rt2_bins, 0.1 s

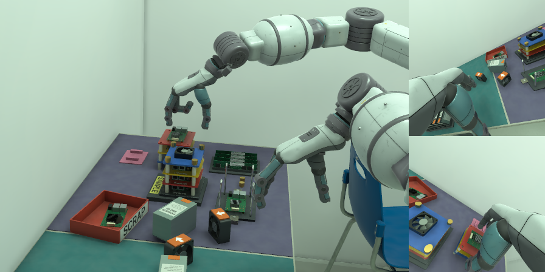R 804 -572 157, -1 0 -100, 96 -27 -1, 58, tips 22 4 153, 22 112 155, 9 54 93. L 641 -50 179, 0 0 -100, -100 0 0, 119, tips 22 14 152, 30 -130 154, 6 -130 154. Camera 1000 915 695, -15 -92 -36, -99 15 5

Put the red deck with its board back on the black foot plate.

0 132 119 126 129 128 128 131 128 128 128 128 128 128 128 128 128 128 128 128 128 128 128 0 128 128 128 128 128 128 128 128 128
